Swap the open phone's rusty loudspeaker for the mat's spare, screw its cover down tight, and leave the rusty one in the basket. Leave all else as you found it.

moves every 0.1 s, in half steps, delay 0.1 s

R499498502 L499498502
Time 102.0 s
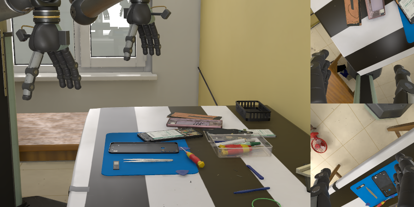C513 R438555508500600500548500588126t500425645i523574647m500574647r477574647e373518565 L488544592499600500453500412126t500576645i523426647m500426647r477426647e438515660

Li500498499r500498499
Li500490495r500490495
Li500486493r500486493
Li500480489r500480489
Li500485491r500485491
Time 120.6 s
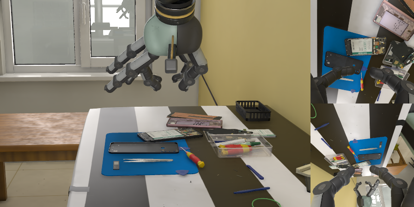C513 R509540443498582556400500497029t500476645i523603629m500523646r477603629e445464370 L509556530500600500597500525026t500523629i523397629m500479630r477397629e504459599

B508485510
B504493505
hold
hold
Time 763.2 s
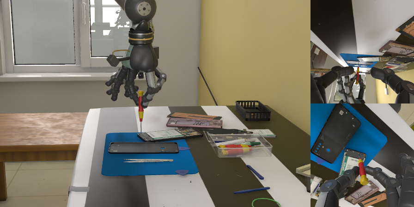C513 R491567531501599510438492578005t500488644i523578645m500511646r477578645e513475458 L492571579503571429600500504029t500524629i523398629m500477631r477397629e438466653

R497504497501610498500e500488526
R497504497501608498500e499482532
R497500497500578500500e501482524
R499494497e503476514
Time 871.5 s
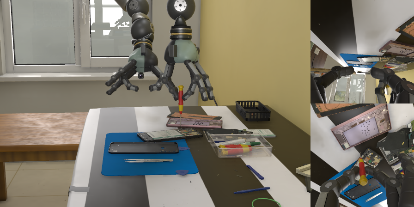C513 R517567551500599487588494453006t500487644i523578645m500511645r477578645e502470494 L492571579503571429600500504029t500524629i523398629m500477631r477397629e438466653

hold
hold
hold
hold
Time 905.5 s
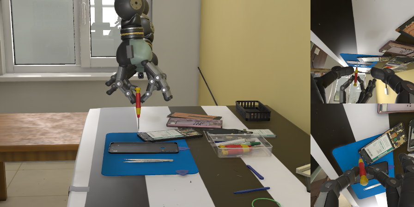C513 R488566535510599489599490497006t500488644i523578645m500511646r477578645e506453488 L492571579503571429600500504029t500524629i523398629m500477631r477397629e438466653

hold
hold
hold
R499506497
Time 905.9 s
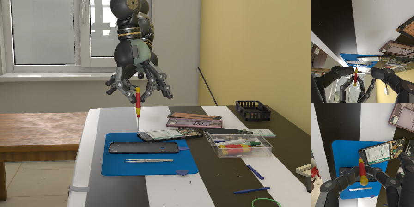C513 R488566535512599491597490520006t500488644i523578645m500511646r477578645e506452488 L492571579503571429600500504029t500524629i523398629m500477631r477397629e438466653

R499510497
R499510497
R498508499
hold
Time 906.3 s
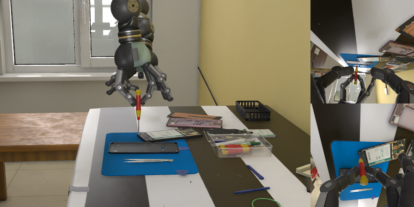C513 R488568535512599491598490519005t500488644i523578645m500511646r477578645e506453488 L492571579503571429600500504029t500524629i523398629m500477631r477397629e438466653

hold
R499504497
hold
R499504497500506500500
R498504499500546500500
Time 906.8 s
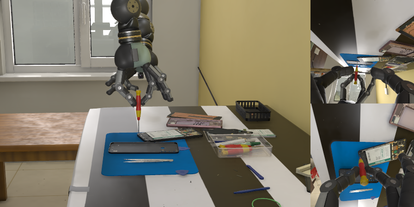C513 R488568535512599491598490519005t500488644i523578645m500511646r477578645e506453488 L492571579503571429600500504029t500524629i523398629m500477631r477397629e438466653

R496504500503590499500
R497504501501612498500
R498504499500616500500
R498504499500618500500e505526483
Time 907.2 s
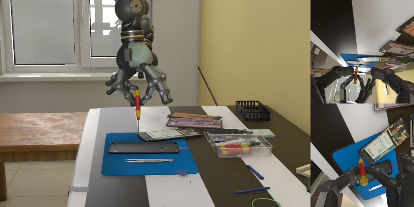C513 R488568536506599487593489466005t500488644i523578645m500511646r477578645e506458487 L492571579503571429600500504029t500524629i523398629m500477631r477397629e438466653

R498504499501618498500e506514481
R500504500501614498500e508508477
R500504500501616498500
R501504498503616499500e514516462
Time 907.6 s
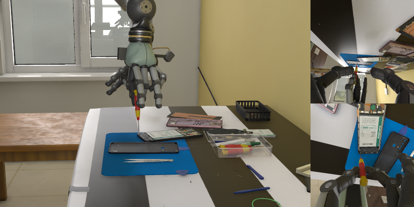C513 R488568536494599487534490407005t500488644i523578645m500511645r477578645e508462483 L492571578503571429600500504029t500524629i523398629m500477631r477397629e438466653

R500504496502616501500e514514456
R500504496502616501500
R499504497500616500500
R500504496500616500500
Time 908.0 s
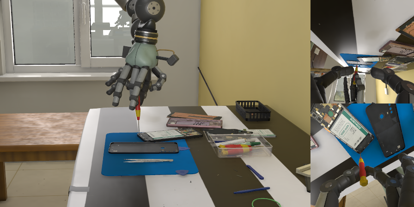C513 R488568536486599497451490413005t500488644i523578645m500511645r477578645e511466473 L492571579503571429600500504029t500524629i523398629m500477631r477397629e438466653

R500504496501616498500
R498504495501614498500
R498506495500616500500
R498506495500616500500
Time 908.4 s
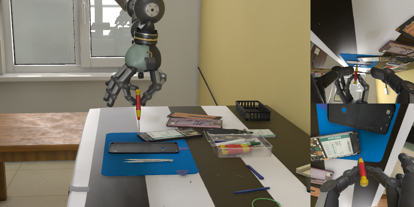C513 R489568536489599509402490480005t500488644i523578645m500511645r477578645e512475462 L492571578503571429600500504029t500524629i523398629m500477631r477397629e438466653

R496504494500618500500e493532480
R496504494503616499500
R495506496501616498500
R495504496500612500500e498502521
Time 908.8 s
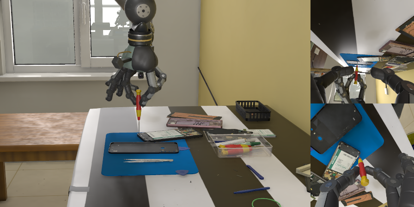C513 R489568536499599515421490561005t500488644i523578645m500511646r477578645e511482457 L492571579503571429600500504029t500524629i523398629m500477631r477397629e438466653

R495504496500608500500e500490530
R497504497501606498500e502474540
R496504498501606498500e502460551
R499500497501578498500e503454545
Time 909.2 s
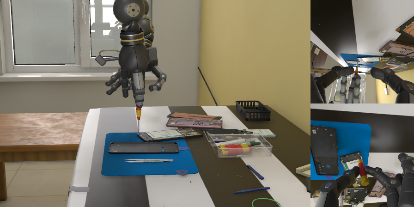C513 R489568536510599511490490599005t500488644i523578645m500511646r477578645e511480464 L492571579503571429600500504029t500524629i523398629m500477631r477397629e438466653

R499494497500536500500e503464523
R499492497500480500500e507448509
R502492496500426500500e510440491
R500494496499398502500
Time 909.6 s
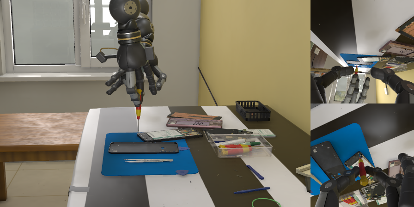C513 R489567536513599508517490598006t500488644i523578645m500511646r477578645e512470470 L492571579503571429600500504029t500524629i523398629m500477631r477397629e438466653

R499496497499396502500
R500498500499396502500
R499498502499392502500
R500498500499386502500
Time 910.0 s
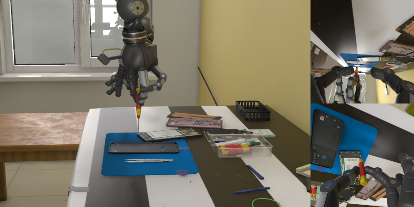C513 R489567536503599514445490583006t500488644i523578645m500511646r477578645e513463465 L492571578503571429600500504029t500524629i523398629m500477631r477397629e438465653

R500498500500384500500
R500498500500386500500
R500498500499386502500e494462534
R497498501499386502500
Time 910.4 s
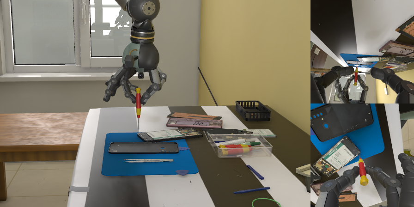C513 R489566536492599511401490512006t500488644i523578645m500511646r477578645e513457467 L492571579503571429600500504029t500524629i523398629m500477631r477397629e438465653

R497498501500384500500
R496498498500384500500e484480548
R496498498499386502500e488498538
R496498498499386502500e490516533
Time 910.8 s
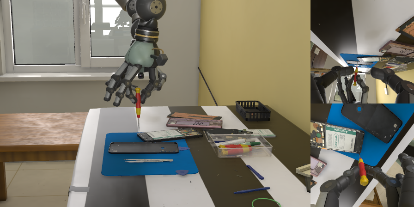C513 R489566536486599501427490433006t500488644i523578645m500511646r477578645e510449477 L492571579503571429600500504029t500524629i523398629m500477631r477397629e438465653

R496498500500386500500e488524534
R496500498500384500500e488520532
R496498498500384500500e487516529
R497498497500386500500e488504528
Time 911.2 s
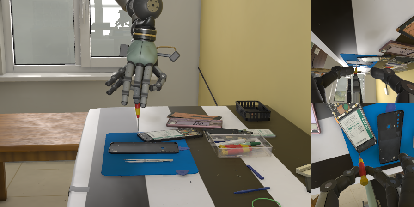C513 R488566536491599489514490401006t500488644i523578645m500511646r477578645e508454485 L492571579503571429600500504029t500524629i523398629m500477631r477397629e438466653

R495498496497384501500e488502528
R497498497498386499500e491494522
R497500497500386500500e495498511
R500498496500386500500e498492504
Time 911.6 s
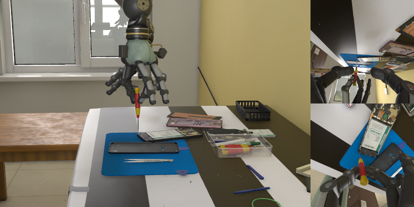C513 R488566536501599485578490438006t500488644i523578645m500511646r477578645e506453489 L492571579503571429600500504029t500524629i523398629m500477631r477397629e438466653

R498498495499386502500e502504494
R497498497497402501500
R499498497500448500500
hold
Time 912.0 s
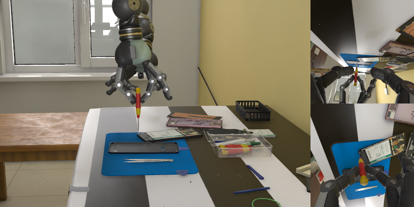C513 R488566535512599491598490519006t500488644i523578645m500511646r477578645e506452488 L492571578503571429600500504029t500524629i523398629m500477631r477397629e438466653

hold
R499504497500500500500
R500508496
R500510496
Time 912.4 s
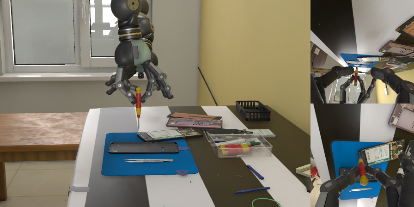C513 R488567535512599492597490521006t500488644i523578645m500511646r477578645e506452488 L492571579503571429600500504029t500524629i523398629m500477631r477397629e438466653

R499508497
hold
hold
hold
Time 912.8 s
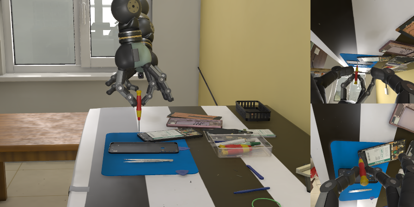C513 R489568535512599492597490521005t500488644i523578645m500511646r477578645e506453488 L492571579503571429600500504029t500524629i523398629m500477631r477397629e438466653

R496504498500548500500
R496504500500598500500
R497504501500618500500
R498504499501618498500
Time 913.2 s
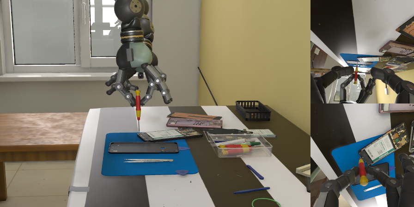C513 R488568535507599487596490476005t500488644i523578645m500511646r477578645e506456488 L492571579503571429600500504029t500524629i523398629m500477631r477397629e438466653

R498504499501616498500e505524483
R498504499503616499500e508516482
R498504499501618498500e508508475
R498504499500620500500
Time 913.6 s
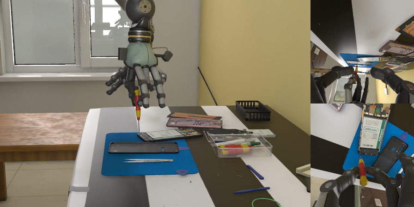C513 R488568536495599487544490411005t500488644i523578645m500511645r477578645e508461484 L492571578503571429600500504029t500524629i523398629m500477631r477397629e438466653

R501504498502616501500e514520462
R500504496502618501500e514516458
R500504496501616498500
R499504497501616498500
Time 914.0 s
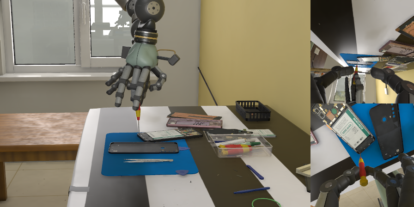C513 R489568536486599495460490409005t500488644i523578645m500511645r477578645e511464476 L492571578503571429600500504029t500524629i523398629m500477631r477397629e438466653

R499504497502618501500
R498504495502620501500
R498504495500616500500
R498504495500616500500
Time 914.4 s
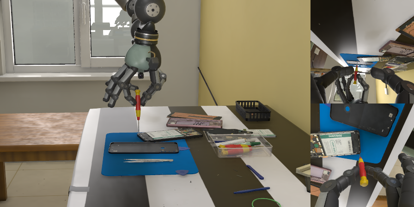C513 R489568536487599508405490472005t500488644i523578645m500511645r477578645e512473464 L492571578503571429600500504029t500524629i523398629m500477631r477397629e438466653

R497504497500618500500
R495504496501618498500e494532484
R495504496501618498500
R495504496500616500500
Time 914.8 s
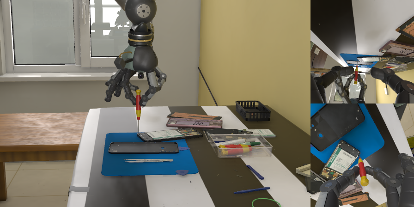C513 R489568536498599515417490555005t500488644i523578645m500511645r477578645e511481458 L492571579503571429600500504029t500524629i523398629m500477631r477397629e438466653

R495504496502612501500e495506522
R497504497501606498500e499490532
R499504497501606498500e501476544
R496504498502606501500e502450555
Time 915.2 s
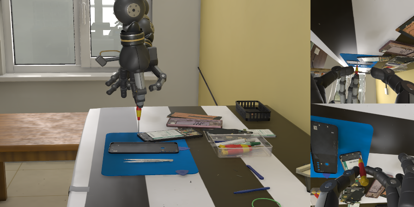C513 R489568535510599511493490599005t500488644i523578645m500511645r477578645e511480464 L492571579503571429600500504029t500524629i523398629m500477631r477397629e438466653

R497500497500582500500e503438554
R499494497500542500500e503448534
R499492497500486500500e504456510
R500492496500430500500e511454485
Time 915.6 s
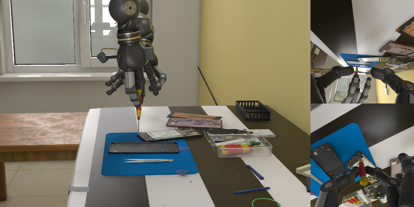C513 R489567536513599506527490596006t500488644i523578645m500511646r477578645e511471471 L492571579503571429600500504029t500524629i523398629m500477631r477397629e438466653

R499494497499400502500e511462474
R499496497499396502500e510482467
R500496500499396502500
R500498500500392500500
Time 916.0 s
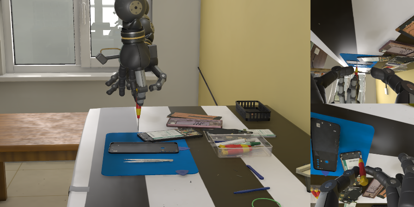C513 R489567535506599513459490591006t500488644i523578645m500511646r477578645e513464467 L492571578503571429600500504029t500524629i523398629m500477631r477397629e438466653

R500498500500386500500
R498500499499386502500
R499498502499384502500e497462523
R500498500499384502500
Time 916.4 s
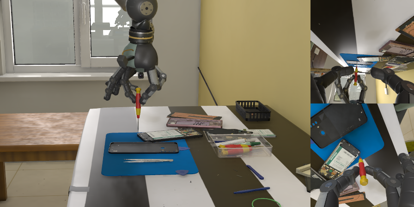C513 R489567536493599513405490528006t500488644i523578645m500511646r477578645e514459465 L492571579503571429600500504029t500524629i523398629m500477631r477397629e438466653

R500498500500386500500
R497498501500384500500
R498498499500384500500
R496498498499382502500e485494546
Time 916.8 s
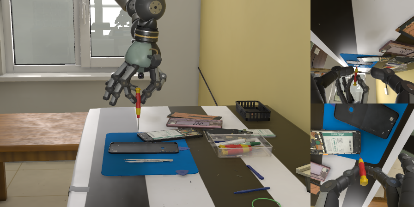C513 R489566536486599502423490437006t500488644i523578645m500511646r477578645e510449476 L492571579503571429600500504029t500524629i523398629m500477631r477397629e438466653

R496498498499384502500e490518533
R496498498499384502500e491522531
R496498498500384500500e488522532
R496498498500386500500e490518528
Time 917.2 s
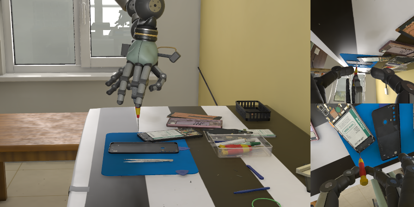C513 R488566536488599491488490401006t500488644i523578645m500511646r477578645e509452481 L492571579503571429600500504029t500524629i523398629m500477631r477397629e438466653

R496498498500386500500e487508529
R497498497500384500500e486500529
R497498497500384500500e487492525
R497500497498386499500e493498517
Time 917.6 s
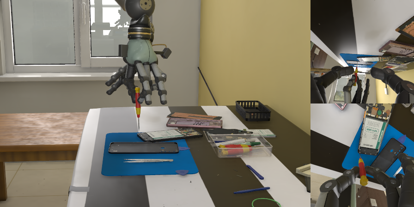C513 R488566536499599485568490427006t500488644i523578645m500511646r477578645e507453487 L492571579503571429600500504029t500524629i523398629m500477631r477397629e438466653

R499498497498386499500e497504507
R497498497499384502500e502508496
R497498497499398502500
R499498497500442500500
